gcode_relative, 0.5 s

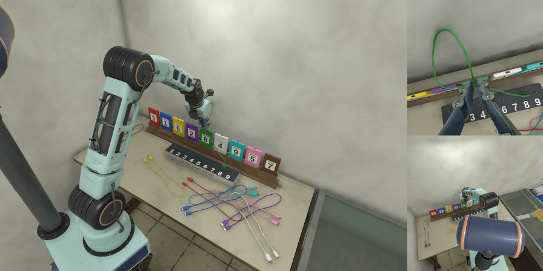R 616 163 197, 42 9 -90, 22 -97 1, 11. Base. Camera -60 -457 865, 57 53 -62, 70 -72 3

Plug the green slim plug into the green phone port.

G91 G1 X-0.8 Y0.7 Z-12.8 A0.0 B0.0 C0.0 S0.0
